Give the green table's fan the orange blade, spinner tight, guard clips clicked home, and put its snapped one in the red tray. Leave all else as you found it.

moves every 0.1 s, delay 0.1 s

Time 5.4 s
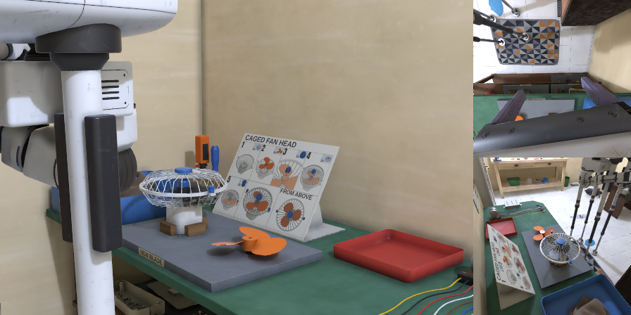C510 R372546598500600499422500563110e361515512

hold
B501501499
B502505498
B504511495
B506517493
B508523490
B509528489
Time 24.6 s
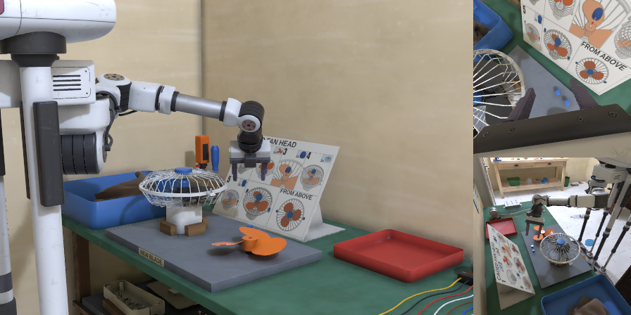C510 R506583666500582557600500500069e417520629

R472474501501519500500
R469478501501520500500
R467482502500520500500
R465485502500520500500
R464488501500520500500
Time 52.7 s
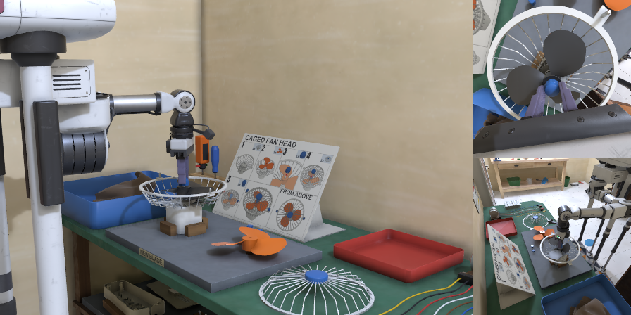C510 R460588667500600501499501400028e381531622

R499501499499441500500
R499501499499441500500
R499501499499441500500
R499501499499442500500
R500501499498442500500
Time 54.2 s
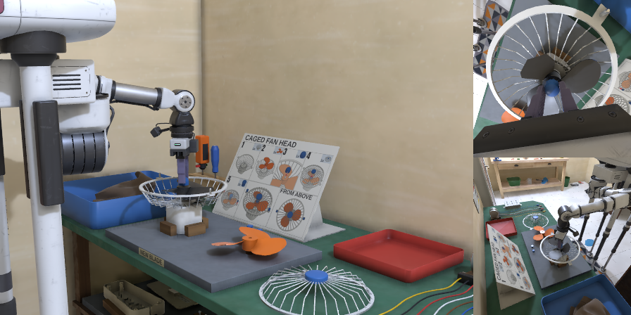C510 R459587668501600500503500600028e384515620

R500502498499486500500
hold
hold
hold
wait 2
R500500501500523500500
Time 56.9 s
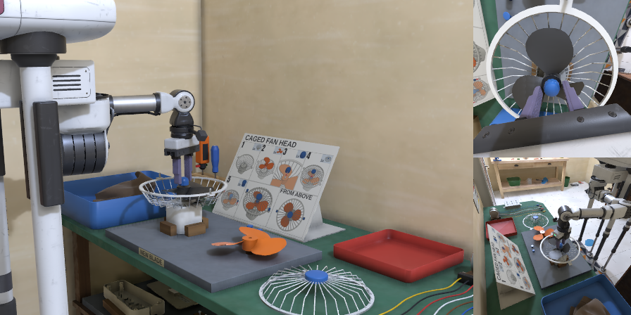C510 R459588667500600500441500419040e381532622

R500500500501558500500
R500500500500559500500
R500500500500559500500
R500500500501558500500
R500500500501554500500
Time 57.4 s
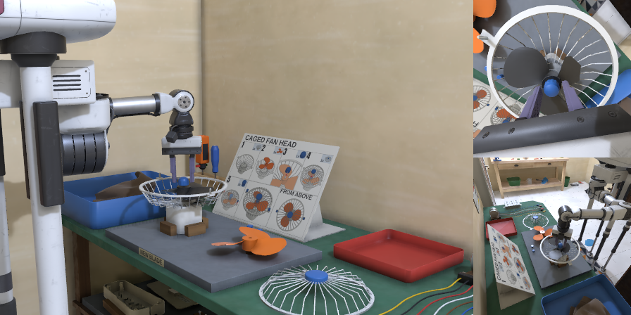C510 R459588667501600500401501511040e381534622

R500500500501535501500e501506501
R500500500500514501500
R500500500500503500500
R500500500500500500460
hold
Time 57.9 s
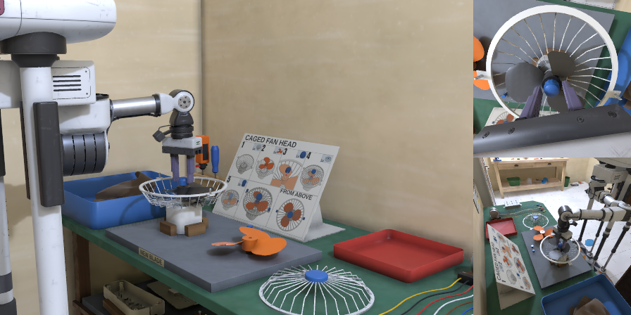C510 R459588667500600500414500551040e381536623

hold
hold
hold
hold
R499500500500496500500
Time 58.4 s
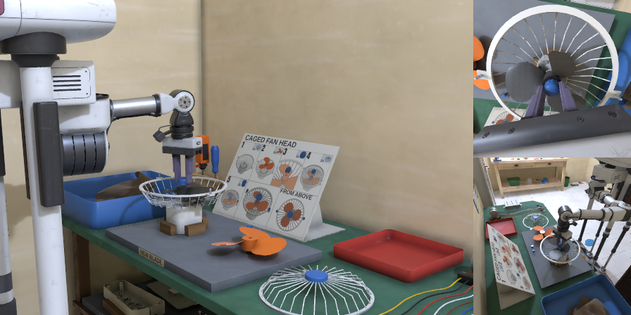C510 R460588667500600500413500550028e381536623

R499500500500477500500
R499500500499456500500
R499500500499444499500
R500500500499441499500
R500500500499441500500
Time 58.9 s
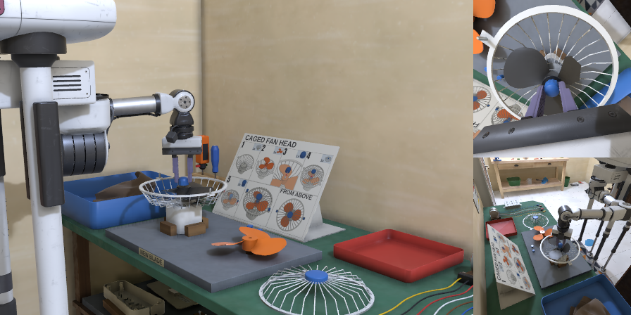C510 R459588667500600501400500491028e381535623

R500500500499441500500
R499500500500441499500
R499500500500441500500
R499500500499441500500
R500500500499442499500
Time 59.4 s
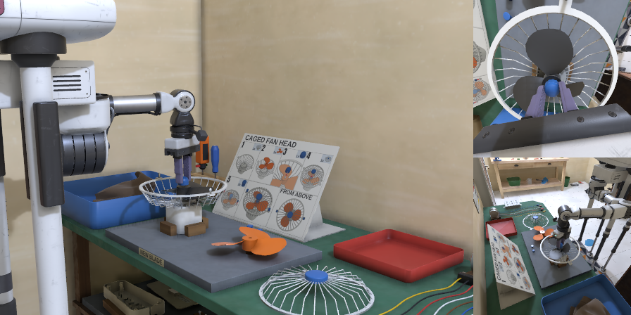C510 R459588667499600501458500409028e381532622

R500500499499442499500
R500500499499441500500
R500500499499441500500
R500500499499442500500
R500500499499442500500
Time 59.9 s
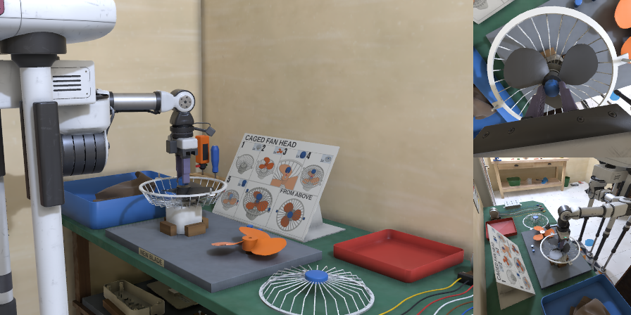C510 R459587667500600501558501418028e381528622

R500500499498442500500
R500500499498441499500
R500500499499441499500
R500500499499442500500
R500500499499442500500
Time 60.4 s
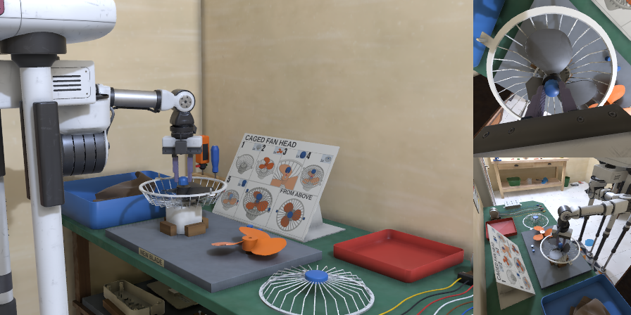C510 R459587668500600500600500509027e382523621

R500500499499442500500
R500500498499441500500e500493498
R501501498499441500500
R501501498499442499500
R501501498499442499500
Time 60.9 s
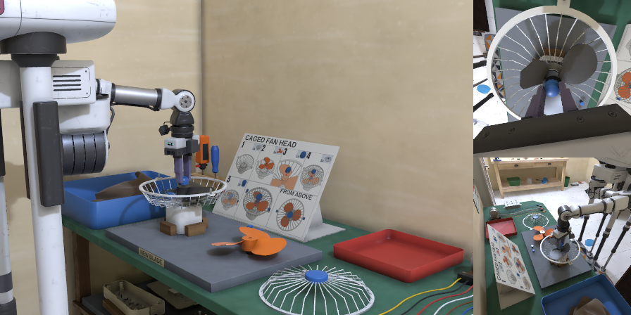C510 R459587668500600500542500591027e383518620

R500501498499446500513
R500501498499465500500
R500501498499486500500
hold
R501500500
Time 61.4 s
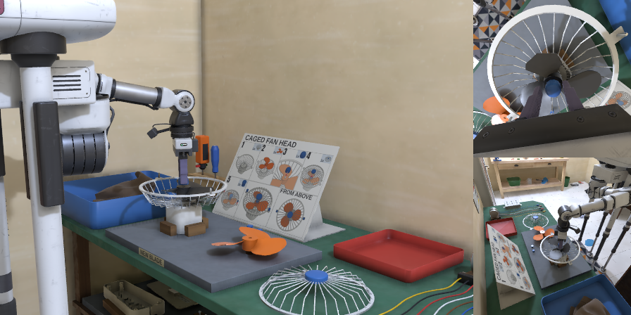C510 R459587667500600500481500598040e384514619

hold
hold
hold
R500500500500523500500
R500500500500546500500
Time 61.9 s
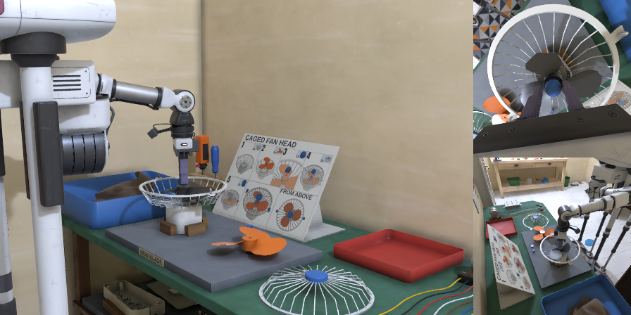C510 R459587667500600500484500599040e384514619

R500500501501557500500
R500499501501558500500
R499500500501559500500
R499500500501559500500
R500500500500558500500
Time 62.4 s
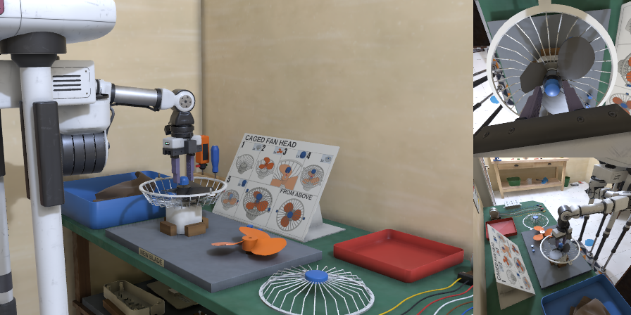C510 R459587667500600500576500565040e383519620

R500500500500558500500e499513503
R500500501501558500500
R499500500501558500500
R500499500501559500500
R500500500501559500500
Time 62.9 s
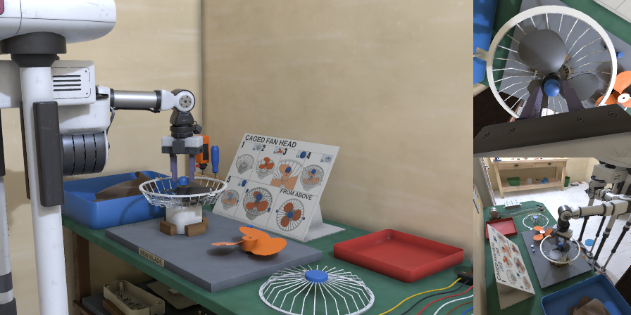C510 R459587667500600500595500468040e382525621

R500500501501558500500
R500500500500558500500
R500500500500558500500
R500500500501559500500
R500500501501558500500
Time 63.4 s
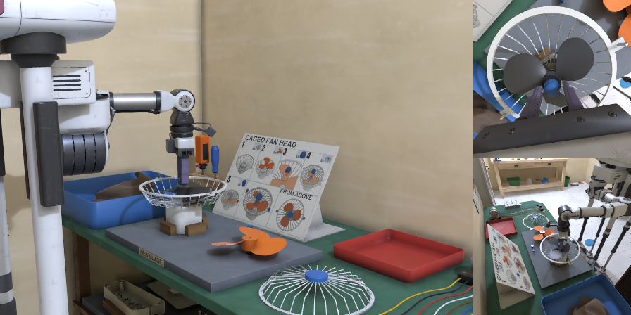C510 R459587667500600500520500402040e381528622

R500500500501558500500e499509501
R500500500501558501500
R500500500501559501500
R500500500500559500500
R500500500500558500500
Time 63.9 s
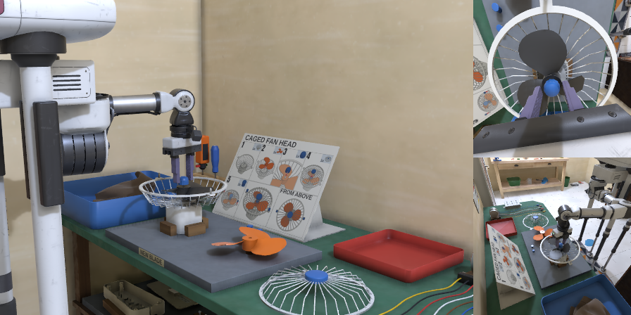C510 R459587667500600501425500434040e381532622

R500500500501558500500
R500500500501555500500
R500500500500535500500
R500500500500514501500
hold
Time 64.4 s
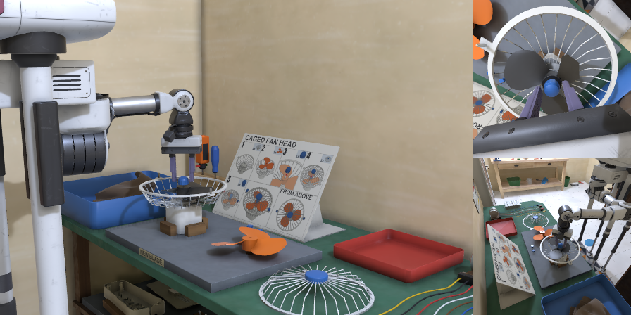C510 R459587667501600500401501510040e380534622

R500500500500500500460
hold
hold
hold
hold
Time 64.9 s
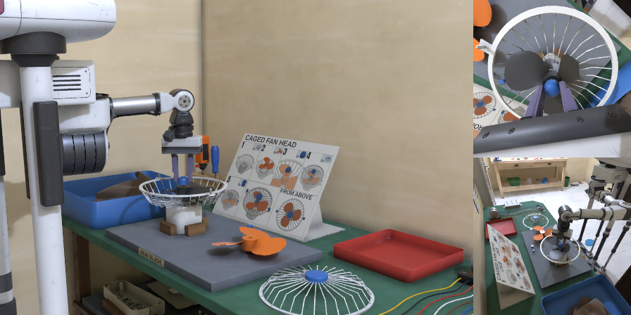C510 R459587667500600500401500511029e381534622

hold
R500500500500496500500
R500500500500477500500
R500500500500457500500e500500500
R500500500500446500500
R500500500499443500500
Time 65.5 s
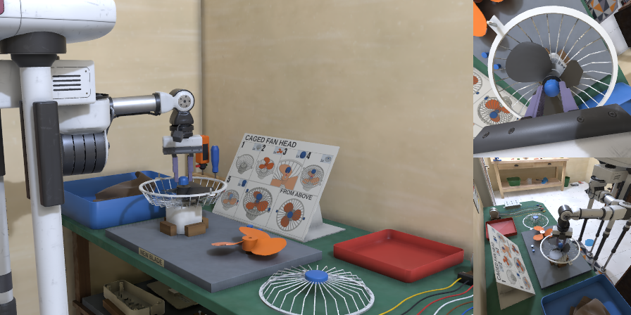C510 R459587667500600500404500471029e381534622

R500500500499442500500
R499500500499442500500
R499500500499443500500
R499500500499443500500
R500500499499443500500
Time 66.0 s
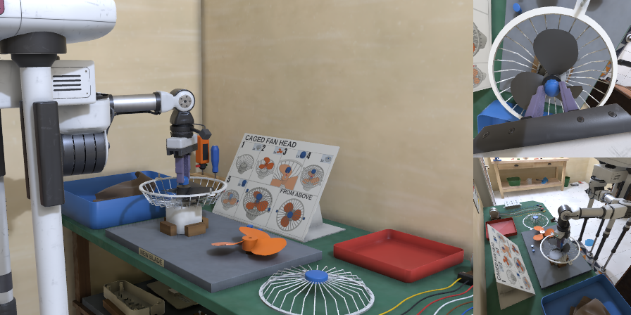C510 R459587667500600501475501403029e381531622

R500500499499443500500
R500500499499443500500
R500500499499442500500
R500501499498442499500
R500501499498443499500
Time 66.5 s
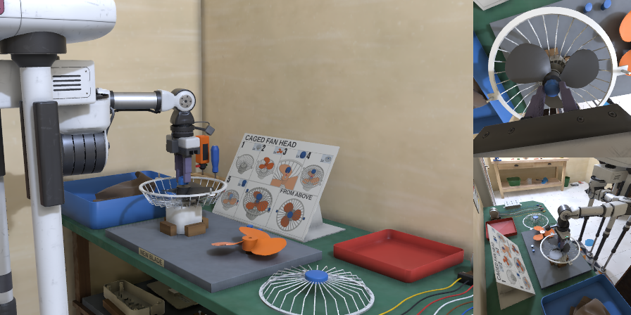C510 R459587667499600501570501429029e381527622

R500501499498443499500
R500501499499443500500
R500501499499443500500
R500501499499443499500
R500501499499443499500
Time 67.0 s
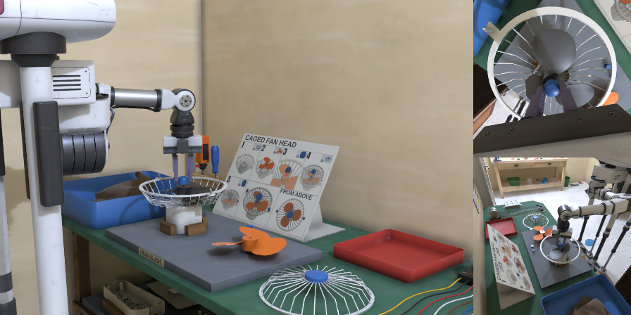C510 R459587668499600500598501522029e382523621

R500501499499442499500
R501501498499442500500
R501501498499443500500e502491498
R501501499499443500500
R500501499499447500500
